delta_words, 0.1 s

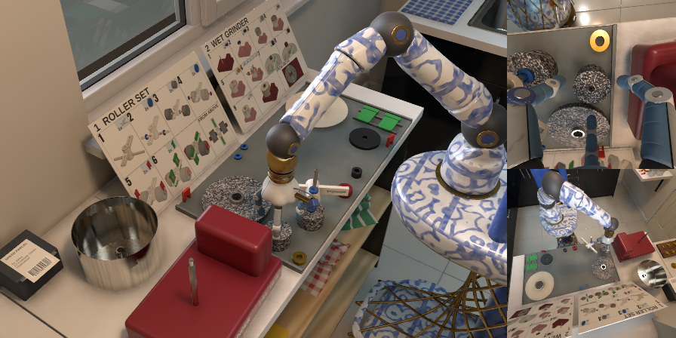R 70 1016 924, 0 100 -1, -93 0 -38, 86, tips 0 -51 146, 44 25 147, -44 26 146. Base. Camera 1961, 1 67 74, 100 -1 0

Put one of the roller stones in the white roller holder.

R left 1 down 8 open 1t500500500i501500500m500500500 B500500500
